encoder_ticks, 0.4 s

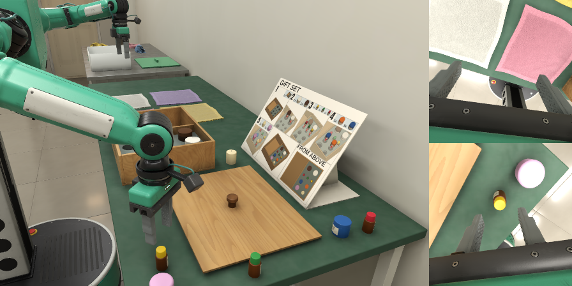R joints 46 99 -72 87 -82 66 -148, 366 -746 107, -1 0 -100, -71 -71 1, 50. L joints 85 70 -75 126 -85 100 -115, 449 329 280, 0 0 -100, 17 -99 0, 110. Torso joints 671. Base. Camera 273 -1268 544, 34 84 -42, 93 -37 1
2575,3180,1230,3038,1118,2795,364,50,3020,2845,1198,3476,1083,3183,743,110,671,0,0,2048

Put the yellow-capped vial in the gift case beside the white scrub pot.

2566,3170,1221,3032,1114,2775,366,50,3020,2846,1198,3477,1083,3183,743,110,671,0,0,2048
